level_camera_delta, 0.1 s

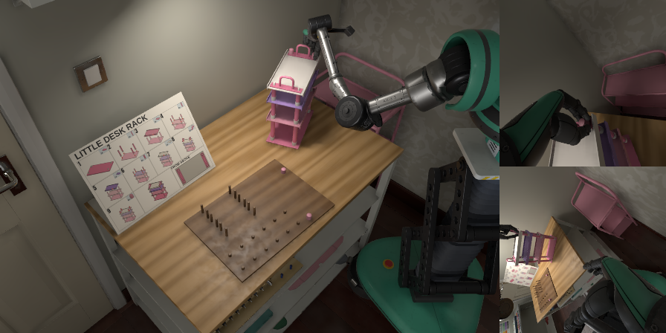R 775 897 1156, -86 13 -50, -26 72 64, 96, tips 15 -12 123, 21 106 124, 4 106 125, -13 107 122, -28 104 102. L 232 872 1352, -4 100 8, -12 8 -99, 7, tips 15 -35 124, 23 -55 125, 5 -59 125, -10 -43 56, -22 -42 51. Base. Camera 1152, -1 74 68, 100 1 0

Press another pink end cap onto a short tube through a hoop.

R498500502500500500500t500500500 L499510500499500500493t502473488i498509496m500518491r500500500l501501500 B500500500
